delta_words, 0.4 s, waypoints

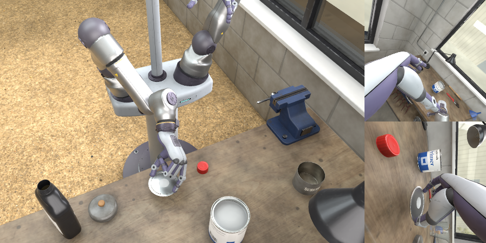R -55 920 568, -42 72 -56, 71 -13 -69, 43, tips 14 5 137, 27 97 139, 6 32 82, -11 29 72. L 90 566 974, -25 34 -90, -97 -10 23, 106, tips 17 12 136, 28 -115 137, 6 -116 138, -18 -116 134. Camera 1881, 0 75 66, 100 0 0

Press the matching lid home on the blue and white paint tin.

R right 65 up 61 near 32 ccw 6 close 15t503523499i498477498m500500498r500499498 L right 0
